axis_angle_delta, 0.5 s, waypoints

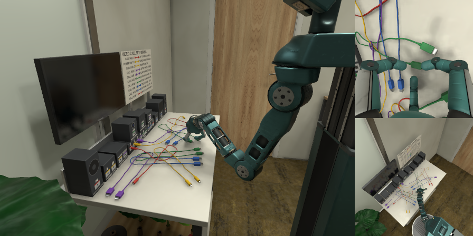R 457 -325 31, 29 -42 -86, -50 70 -51, 35, tips 0 -26 137, 22 13 136, -22 13 137. Base. Camera 274 690 535, 23 -91 -35, -97 -24 -1

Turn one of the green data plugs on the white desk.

position: 0.6 -0.8 -2.5; rotation: -0.06 -0.81 0.59 0.8; gripper: 2.9; thumb: 0.0 0.5 0.0; index: -0.3 -0.2 0.0; middle: 0.3 -0.2 0.0
base: 0.0 0.0 -0.1
